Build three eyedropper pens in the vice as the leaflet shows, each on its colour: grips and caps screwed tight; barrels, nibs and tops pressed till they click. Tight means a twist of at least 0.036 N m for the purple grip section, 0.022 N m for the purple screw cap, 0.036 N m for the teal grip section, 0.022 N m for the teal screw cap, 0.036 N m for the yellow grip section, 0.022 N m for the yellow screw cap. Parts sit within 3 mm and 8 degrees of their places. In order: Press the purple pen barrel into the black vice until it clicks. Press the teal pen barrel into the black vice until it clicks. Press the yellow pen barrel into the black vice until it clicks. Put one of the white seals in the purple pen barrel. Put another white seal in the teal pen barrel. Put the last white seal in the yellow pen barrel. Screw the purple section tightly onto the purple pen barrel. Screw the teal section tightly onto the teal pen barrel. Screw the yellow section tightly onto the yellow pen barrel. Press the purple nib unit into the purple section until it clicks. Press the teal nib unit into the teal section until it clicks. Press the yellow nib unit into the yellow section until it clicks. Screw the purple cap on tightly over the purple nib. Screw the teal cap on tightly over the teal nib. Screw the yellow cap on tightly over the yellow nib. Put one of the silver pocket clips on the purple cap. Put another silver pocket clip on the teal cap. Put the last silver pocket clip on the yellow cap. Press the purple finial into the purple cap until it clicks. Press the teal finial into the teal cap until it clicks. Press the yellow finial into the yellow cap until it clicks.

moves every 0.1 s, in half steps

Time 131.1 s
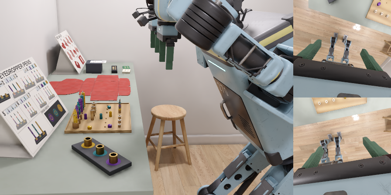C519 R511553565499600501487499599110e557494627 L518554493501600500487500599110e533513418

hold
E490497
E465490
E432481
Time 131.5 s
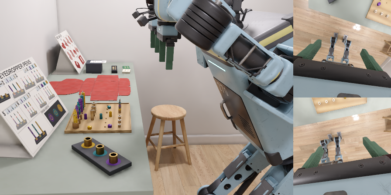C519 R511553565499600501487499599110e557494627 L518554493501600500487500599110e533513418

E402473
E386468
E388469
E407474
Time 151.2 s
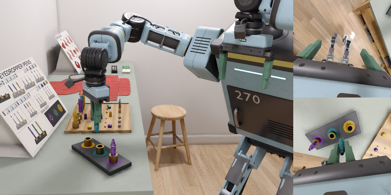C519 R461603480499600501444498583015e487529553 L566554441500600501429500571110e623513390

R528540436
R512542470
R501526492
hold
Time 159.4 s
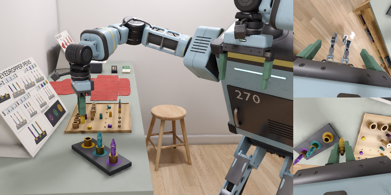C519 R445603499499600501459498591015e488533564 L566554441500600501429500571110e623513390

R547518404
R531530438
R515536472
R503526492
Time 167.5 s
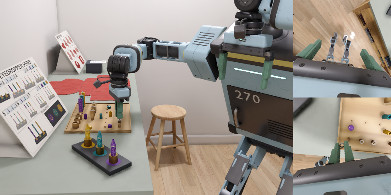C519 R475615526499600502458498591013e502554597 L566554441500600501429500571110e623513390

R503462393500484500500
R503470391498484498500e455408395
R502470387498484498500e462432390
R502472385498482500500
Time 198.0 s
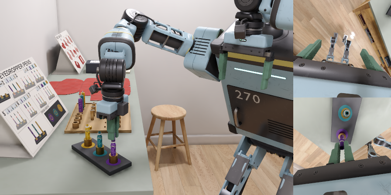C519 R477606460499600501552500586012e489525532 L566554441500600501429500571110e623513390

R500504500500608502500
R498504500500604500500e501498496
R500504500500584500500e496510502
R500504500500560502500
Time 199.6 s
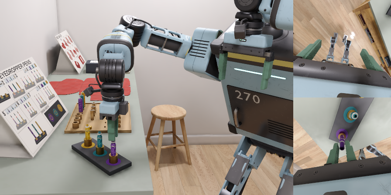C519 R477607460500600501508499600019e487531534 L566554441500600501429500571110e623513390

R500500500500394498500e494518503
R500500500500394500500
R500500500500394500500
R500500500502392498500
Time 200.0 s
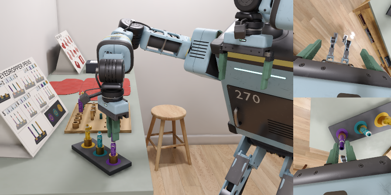C519 R477607460500600501434499575019e486533535 L566554441500600501429500571110e623513390

R500500500502394498500
R500500500500394498500e496514502
R500500500500394498500
R500500500500392500500
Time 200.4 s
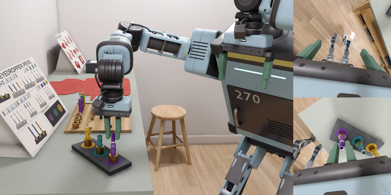C519 R477607460500600502400500503019e485536535 L566554441500600501429500571110e623513390

R500500500500394500500
R500502500502394498500
R500500500502394498500e498510500
R500500500500394500500
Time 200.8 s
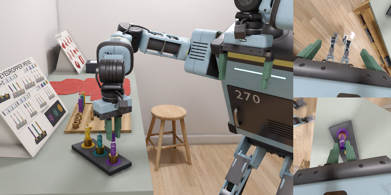C519 R477607460499600503429501430019e485537534 L566554441500600501429500571110e623513390

R498500500500392500500
R500500500500392498500e498508500
R500500500502394498500
R500500500502394498500
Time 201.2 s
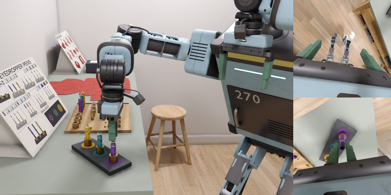C519 R477607460498600503501503400019e485538535 L566554441500600501429500571110e623513390

R500500500500394498500e498508502
R500500500500392498500
R500500500500392498500
R500498498500396500500e499508504 Le500498498
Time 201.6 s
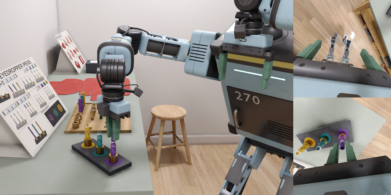C519 R477607460498600502574503432019e485539536 L566554441500600501429500571110e623513390

R500502500500416500500
R500500500500444498490
R500502500500492500500
R500500500500536500500
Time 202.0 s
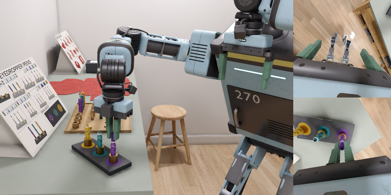C519 R477607460497600501588503453012e484541536 L566554441500600501429500571110e623513390

R500500500500572500500
R500500500500596502500e500500500
R500500500500606502497
R500500500500608502497
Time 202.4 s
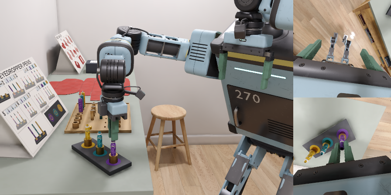C519 R477607460498600502536503407012e484540536 L566554441500600501429500571110e623513390

R500500500500608502497
R498500500500608502505e502494498
R498500502500608502500
R500500502500606502500
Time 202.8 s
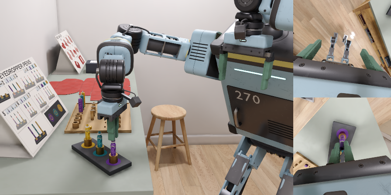C519 R477607460499600503457502410012e485538535 L566554440500600501429500571110e623514390

R500500500500606502500e502494498
R500500500500608502500
R500500500500606502500e500498500
R500500500500606502500
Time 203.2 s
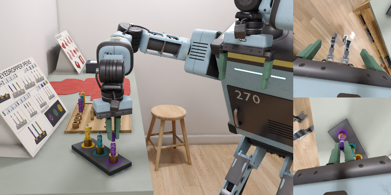C519 R477607460499600503405500469012e485537535 L566554441500600501429500571110e623513390

R500500500500608502500
R500500500500608502500
R500500500500606502500e502492502
R500500500500608502500
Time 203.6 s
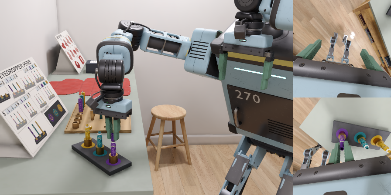C519 R477607460500600502412499548012e486535534 L566554441500600501429500571110e623513390

R500500500500608502500
R500500500498606502500e500496502
R500500500498606502500
R500500500500606502500
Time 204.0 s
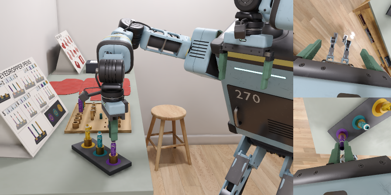C519 R477607460500600501475499597012e486533535 L566554441500600501429500571110e623513390

R500500500500606502500
R500500500500608502500
R500500500500608502500e504490498
R500500500500606502500
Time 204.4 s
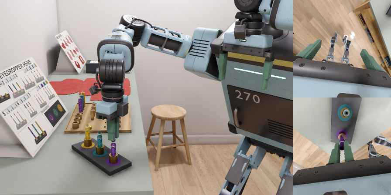C519 R477607460499600501553500585012e487530534 L566554441500600501429500571110e623513390

R498500500500606502500
R498500500500602502500
R498500500500586502500e504490498
R498500500500560502500
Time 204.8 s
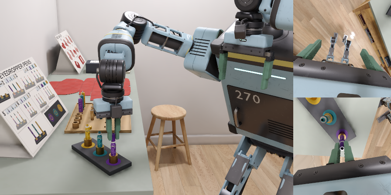C519 R477607460499600501595501531012e488528533 L566554441500600501429500571110e623513390

R498500500500532502500
hold
hold
R500500500500478502510
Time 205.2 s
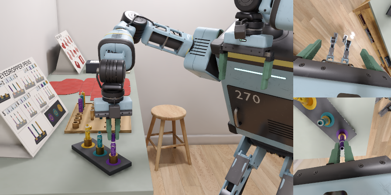C519 R477607460498600501597501525013e488527533 L566554441500600501429500571110e623513390

R500500500500452500507
R500500500500424500500
R500500500500404500500
R500500500502394500500
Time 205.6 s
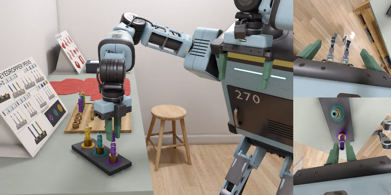C519 R477607460498600500565501576019e487528533 L566554441500600501429500571110e623513390

R500500500502392500500e495516505
R500502500502394500500
R500500500500392500500
R500500500500392500500
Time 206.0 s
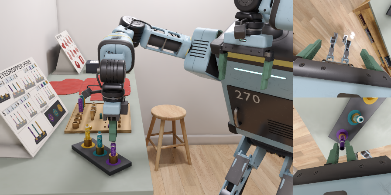C519 R477607460498600500489500599019e487531534 L566554441500600501429500571110e623513390

R500500500502394500500e495518505
R500500500502394500500
R498500500502394500500
R500500500502392500500
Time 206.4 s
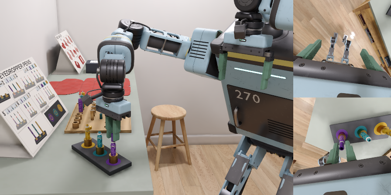C519 R477607460498600501420498560019e486534535 L566554441500600501429500571110e623513390

R502500500502392500500
R500500500502394500500
R500500500500394500500e497514504
R500500500500394500500
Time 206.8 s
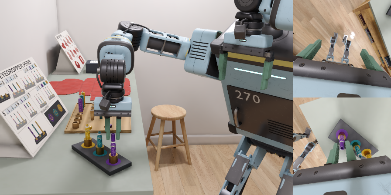C519 R477607460498600500401498484019e485536536 L566554441500600501429500571110e623513390

R500500500502392500500
R500500500502392500500
R500502500502392500500
R500500500502394500500e498510500
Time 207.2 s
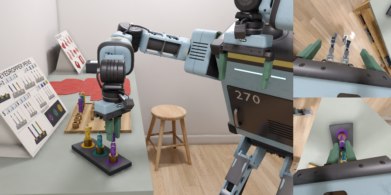C519 R477607460498600501444500417019e485537536 L566554441500600501429500571110e623513390

R500500500502394500500
R500500500500394500500
R500498500500392500500
R500500500502392500500e498508500
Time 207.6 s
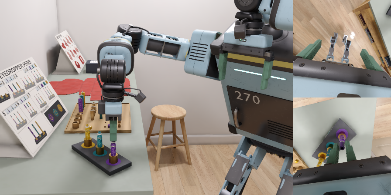C519 R477607460498600501522501402019e485538536 L566554441500600501429500571110e623514390

R500500500502392500500
R500502500502392500500
R500502500502396500500e498510502
R500500500500416500500
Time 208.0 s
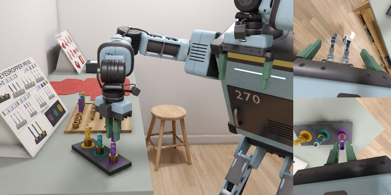C519 R477607460498600501584502446019e484540536 L566554441500600501429500571110e623513390

R500500500500444498490
R500498500500490500500
R500500500500536500500
R500500500500574500500
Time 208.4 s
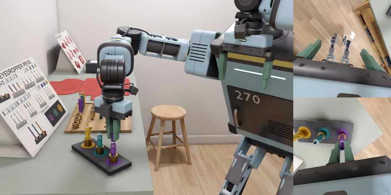C519 R477607460498600501582502443012e484540536 L566554441500600501429500571110e623513390

R500500500500596500496e500500500
R500500500498606500500
R500500500498606500500
R500500500498608500500
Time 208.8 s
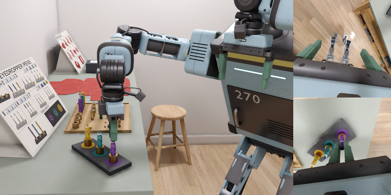C519 R477607460498600500517501401012e485539536 L566554441500600501429500571110e623513390

R500500500500608500500e502494498
R500500500500608500500
R500500500498606500500e500498500
R500500500498606500500
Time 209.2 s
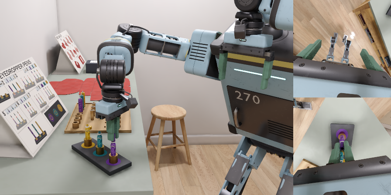C519 R477607460498600500440499420012e485538536 L566554441500600501430500571110e623513390

R500500500498608500500
R500500500500608500500e501494496
R500500500500606500500
R500500500498606500500
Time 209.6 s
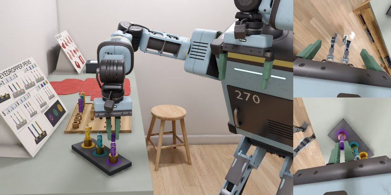C519 R477607460499600501401499489012e485536535 L566554441500600501429500571110e623513390

R500500500498608502500e502492498
R500500500500606502500
R500500500500608500500
R500500500498608500500e502494498
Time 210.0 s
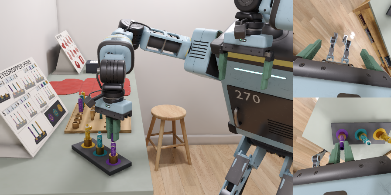C519 R477607460498600501424498565012e486534535 L566554441500600501429500571110e623513390

R500500500498606500500
R500500500498606500500
R500500500498608500500e502492498
R500500500498608500500
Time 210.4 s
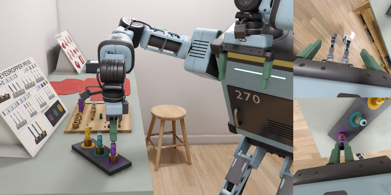C519 R477607460498600500494500600012e486532535 L566554441500600501429500571110e623513390

R500500500498608500500
R500500500500606500500e504490498
R500500500500606500500
R500500500498606500500
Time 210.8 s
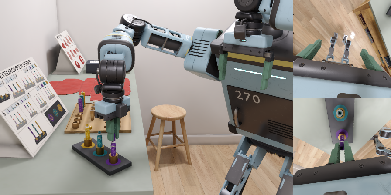C519 R477607460499600501568501573012e487530534 L566554441500600501429500571110e623513390

R500500500498604502500e503490496
R498500500500584502500
R498500500500562500500
R498500500500534500500
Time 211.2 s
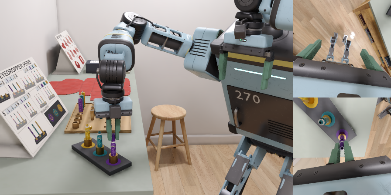C519 R477608460499600501597501525012e488528533 L566554441500600501429500571110e623513390

hold
hold
R500500500500478502510
R500500500500452502507
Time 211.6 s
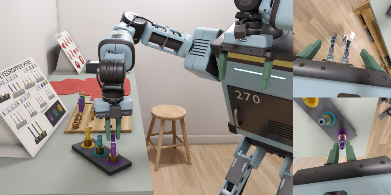C519 R477607460498600501594502534022e488528533 L566554441500600501429500571110e623513390

R500500500500424500500
R500500500502404500500
R500500498502396500500
R500502500502396498500e493520509
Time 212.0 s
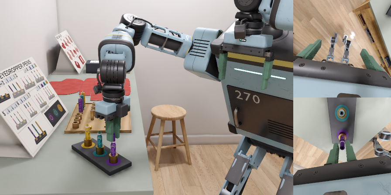C519 R477607460498600501548500588019e487529533 L566554441500600501429500571110e623513390

R500500500500396498500
R500500500500396500500
R500500500502394500500
R500500500502394500500
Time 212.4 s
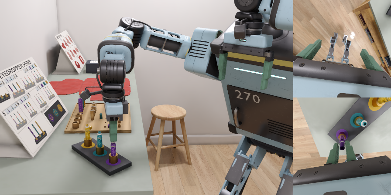C519 R477607460498600501471499596019e486532535 L566554441500600501429500571110e623513390

R500500500500394500500
R500502500500394500500e497512504
R500500500502394500500
R500500500502394500500
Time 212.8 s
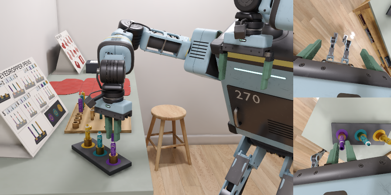C519 R477607460498600500411498546019e486534535 L566554441500600501429500571110e623513390

R500500498502396500500e497514504
R500500500502396500500
R500500500500394500500
R500500500500394500500
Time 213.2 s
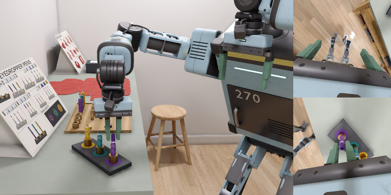C519 R477608460498600500405499468019e485537536 L566554441500600501429500571110e623513390

R500500500502394500500
R500500500502394500500e498510500
R500500500500396500500
R500500502500398500500
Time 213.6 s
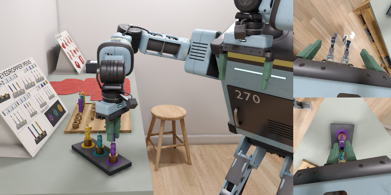C519 R477608460498600500457500410019e485538536 L566554441500600501429500571110e623513390

R500498500500416500500
R500500500502444500490
R500502500502490500500
R500502500500532500500e500502498
